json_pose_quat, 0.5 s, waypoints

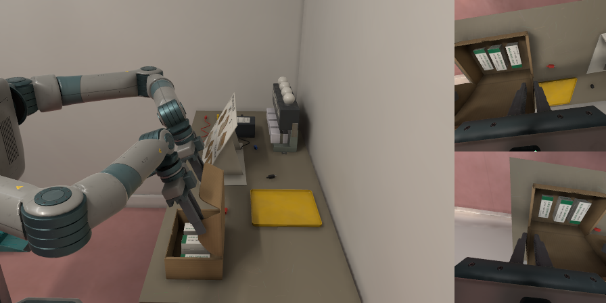R 682 -90 179, 39 -1 -92, 2 100 0, 20. L 683 134 180, 39 1 -92, -1 100 0, 20. Base. Camera 776 -962 817, -3 90 -43, 100 3 0
{"right": {"position": [0.682, -0.090, 0.179], "rotation": [0.200, 0.010, 0.980, -0.003], "gripper": 0.020}, "left": {"position": [0.683, 0.134, 0.180], "rotation": [0.199, -0.004, 0.980, 0.003], "gripper": 0.020}, "base": [0.000, 0.000, 0.000]}

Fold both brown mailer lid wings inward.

{"right": {"position": [0.676, -0.114, 0.183], "rotation": [0.196, -0.179, 0.964, 0.034], "gripper": 0.040}, "left": {"position": [0.678, 0.158, 0.184], "rotation": [0.196, 0.185, 0.962, -0.035], "gripper": 0.040}}
